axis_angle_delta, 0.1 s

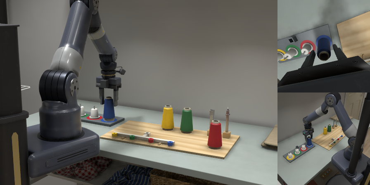R 491 207 98, 0 0 -100, 22 -97 0, 63. Camera -758 -1106 544, 73 65 -21, 67 -74 0

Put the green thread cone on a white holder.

position: 0.0 0.0 0.5; rotation: 0.98 -0.20 -0.06 0.1
